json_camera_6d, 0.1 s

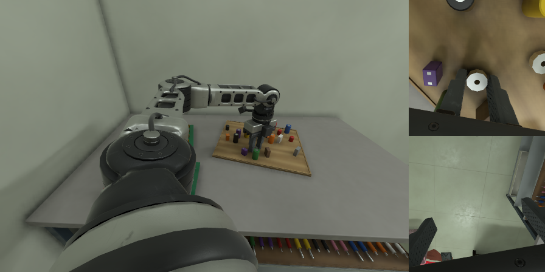R 358 124 -132, 0 83 55, -31 -52 79, 110. L 199 44 624, 0 83 55, 89 -25 38, 27. Base. Head 72 33. Camera 405, 0 -84 -55
{"right": {"position": [0.358, 0.124, -0.132], "rotation": [-0.951, 0.171, -0.259, -0.310, -0.523, 0.794], "gripper": 0.110}, "left": {"position": [0.199, 0.044, 0.624], "rotation": [-0.456, -0.494, 0.741, 0.890, -0.252, 0.380], "gripper": 0.027}, "base": [0.000, 0.000, 0.000], "head": [1.256, 0.582]}

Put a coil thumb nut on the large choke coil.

{"right": {"position": [0.358, 0.124, -0.132], "rotation": [-0.951, 0.171, -0.259, -0.310, -0.523, 0.794], "gripper": 0.110}, "left": {"position": [0.199, 0.044, 0.624], "rotation": [-0.456, -0.493, 0.741, 0.890, -0.252, 0.379], "gripper": 0.001}, "base": [0.000, 0.000, 0.000], "head": [1.255, 0.583]}
